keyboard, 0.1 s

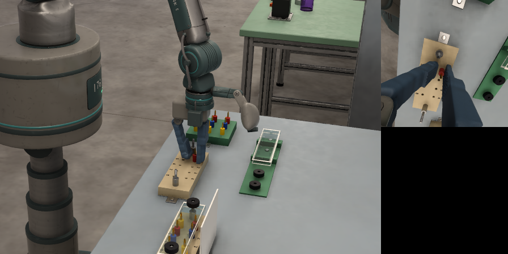R 38 715 1354, 1 100 -1, 97 -1 -26, 16. Camera 752, 1 43 91, 100 -3 0

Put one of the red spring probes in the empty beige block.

> r6 z10
